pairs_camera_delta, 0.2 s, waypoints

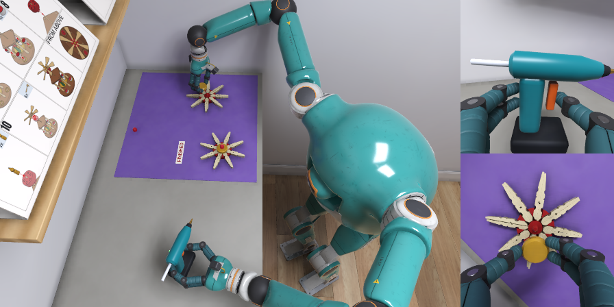R -113 -271 1415, 0 56 83, -55 69 -47, 33, tips 0 -29 146, 12 19 147, -12 22 146. L -136 285 962, -92 -26 29, 38 -75 54, 46, tips 0 33 146, 12 -30 147, -12 -31 146. Base. Camera 1067, -1 -57 -82

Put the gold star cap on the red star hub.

R: position x=+1 y=+0 z=+1 rotation rx=-0.1 ry=+0.3 rz=-0.1 grip=-15 thumb thumb_x=+0 thumb_y=+6 thumb_z=-1 index index_x=+0 index_y=-5 index_z=-1 middle middle_x=+0 middle_y=-4 middle_z=-1 | L: position x=+0 y=+0 z=+0 grip=-15 thumb thumb_x=+0 thumb_y=-5 thumb_z=-1 index index_x=+0 index_y=+5 index_z=+0 middle middle_x=+0 middle_y=+4 middle_z=-1 | base forward=+0 left=+0 turn_left=+0.0
